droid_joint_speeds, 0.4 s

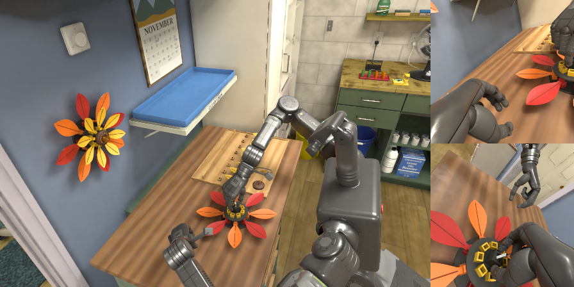R joints 126 27 -107 114 88 -42 25, 450 40 69, 7 0 -100, 39 92 2, 15, tips 16 26 124, 17 67 126, 6 44 70, -10 41 62, -22 40 56. L joints 66 63 -39 100 102 -65 -6, 533 249 63, -8 -37 -93, -78 60 -17, 26, tips 15 -26 124, 24 -68 126, 6 -67 125, -10 -40 66, -21 -39 60. Torso joints 146. Base. Camera 145 752 920, 38 -73 -57, -90 -42 -6

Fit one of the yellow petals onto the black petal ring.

[0.10, 0.14, 0.21, -0.09, 0.44, -0.22, -0.40, 0.90, 0.000, 0.010, 0.000, -0.001, -0.011, 0.000, 0.000, -0.001, 0.004, 0.000, 0.001, 0.008, 0.000, -0.001, 0.005, 0.00, 0.00, 0.00, 0.00, 0.00, 0.00, 0.00, 0.72, 0.000, 0.000, 0.000, 0.000, 0.000, 0.000, 0.000, 0.000, 0.000, 0.000, 0.000, 0.000, 0.000, 0.000, 0.000, 0.000, 0.000, 0.000, 0.000]
